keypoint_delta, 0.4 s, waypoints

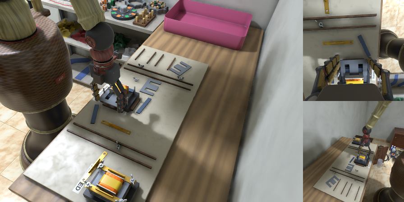R -134 622 587, 0 100 0, -91 0 43, 95. Base. Camera 692, 3 72 69, 100 -4 0

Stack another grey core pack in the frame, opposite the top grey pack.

R507501515490501506511501497 B500500500
